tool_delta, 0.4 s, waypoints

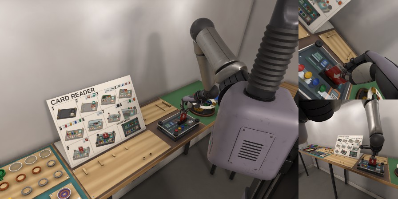R 224 620 911, -9 99 5, -67 -10 73, 0, tips 13 34 104, 20 43 105, 5 44 105, -8 37 47. Base. Camera 724, 3 52 85, 100 -6 0

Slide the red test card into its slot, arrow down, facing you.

R500500500500500500507t500495500i500506500m500506500r500500500 B500500500
